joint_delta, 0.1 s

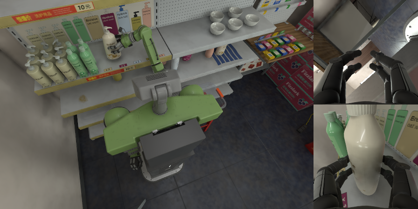R joints -11 45 58 33 88 -106 86, 657 121 1157, 28 88 -38, 95 -31 0, 58, tips 19 -40 146, 18 34 146, -18 38 146, -18 -40 147. L joints 1 -18 9 43 111 147 -109, -67 234 452, -97 14 -19, 4 -71 -71, 20, tips 18 18 146, 18 -18 147, -18 -18 147, -18 18 147. Torso joints 519. Base. Camera -239 112 1863, 45 -16 -88, -34 -94 0

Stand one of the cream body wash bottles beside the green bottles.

R473526466490461534476486t500531492i500458483m500457485r500544485 L500501499500501498502499t500500500i500501500m500500500r500500500 B500500500
